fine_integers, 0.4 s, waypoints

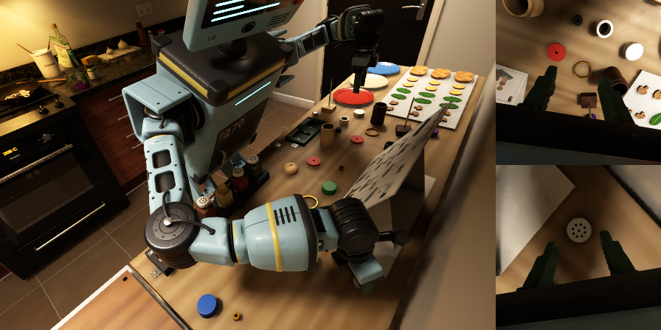R 597 -217 885, 14 18 -97, 80 -60 0, 55. L 345 378 1043, 1 1 -100, -9 100 1, 55. Base. Camera 639 -569 1479, -53 56 -64, 78 62 -10
59750,-21689,88469,-27006,-13561,-3197,5508,34501,37816,104313,-1358,31309,139,5459,0,0,0

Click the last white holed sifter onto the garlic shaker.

60578,-20909,86620,-27011,-13553,-3217,5508,34501,37818,104303,-1360,31312,137,5459,-5,0,0
